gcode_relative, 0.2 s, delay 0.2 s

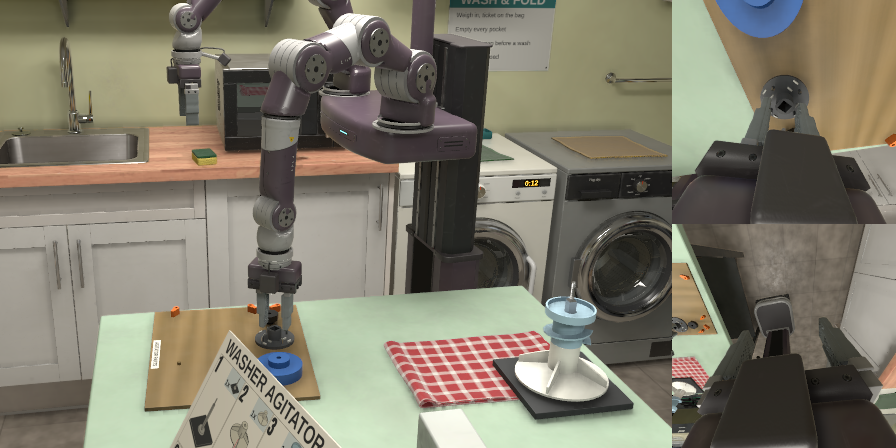R 459 -167 356, 0 0 -100, 0 -100 0, 94. L 382 346 52, 0 0 -100, 85 -53 0, 36. Base. Camera 734 1714 761, -31 -89 -34, -95 32 2

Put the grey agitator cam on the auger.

T2 G91 G1 X0.1 Y0.4 Z-7.8
